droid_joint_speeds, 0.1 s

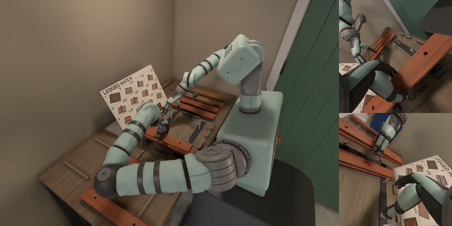R joints 110 80 -102 129 88 -36 34, 463 -136 115, 2 3 -100, 59 81 4, 70, tips 13 -2 105, 18 81 105, 3 81 105. L joints 77 53 -54 122 112 -84 17, 407 46 108, 0 11 -99, -1 99 11, 52, tips 13 -7 105, 17 -72 105, 3 -73 105. Torso joints 162. Base. Camera 57 564 713, 41 -68 -60, -85 -52 1

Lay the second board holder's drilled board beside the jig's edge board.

[0.04, 0.12, 0.00, -0.04, 0.06, -0.08, 0.12, 0.13, 0.000, 0.000, 0.000, 0.000, 0.000, 0.000, 0.000, 0.000, 0.000, 0.26, -0.63, -0.25, -0.34, -0.31, -0.02, 0.34, 0.53, 0.000, 0.000, 0.000, 0.000, 0.000, 0.000, 0.000, 0.000, 0.000, -0.002, 0.000, 0.000, 0.00]
